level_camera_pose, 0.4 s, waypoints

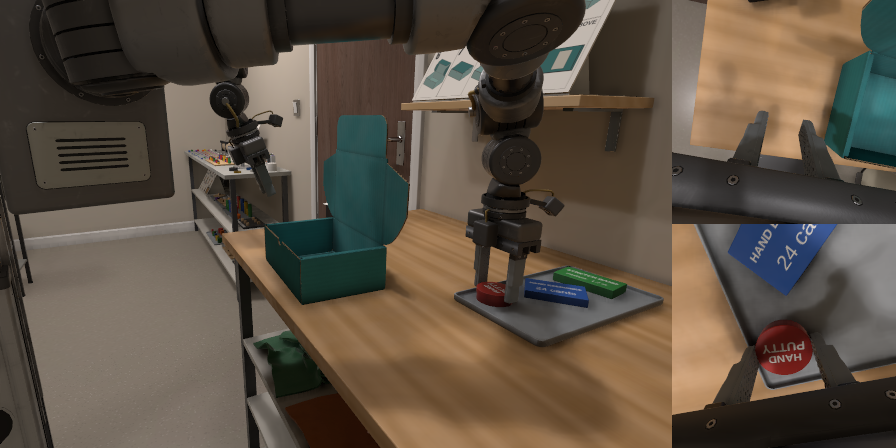R 262 270 615, 0 100 0, 40 0 -92, 56. L -158 161 919, 31 94 14, 41 0 -91, 35. Base. Camera 297, 0 26 97, 100 0 0
R566567404500600500540500408056 L461540480531594514541500409035 B500500500

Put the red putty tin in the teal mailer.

R564559405500600500540500408046
